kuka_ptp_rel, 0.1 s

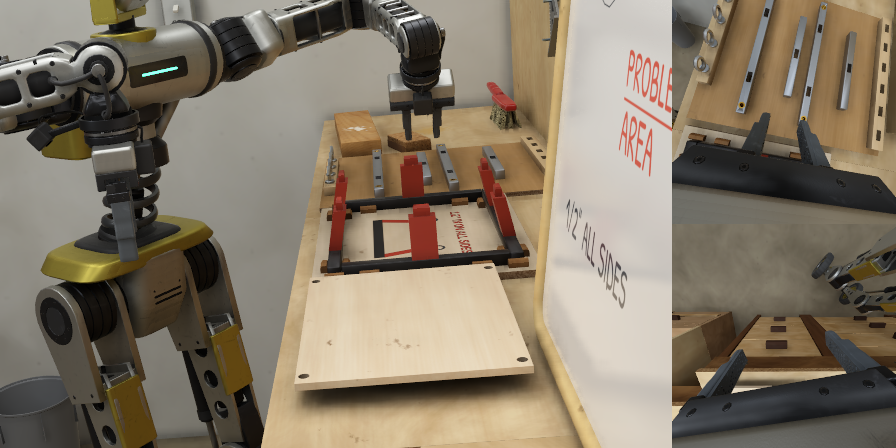R joints 99 73 -88 120 98 -98 -2, 359 -301 158, -1 0 -100, -77 64 1, 110. L joints 124 74 -128 117 88 -112 -14, 305 425 130, -32 41 -85, 79 61 0, 39. Torso joints 474. Base. Camera 1305 -1032 492, -62 73 -28, 78 62 -10

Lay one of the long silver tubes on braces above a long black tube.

L: PTP_REL {A1 1.02, A2 7.62, A3 1.34, A4 -0.74, A5 -3.89, A6 0.84, A7 -7.25}
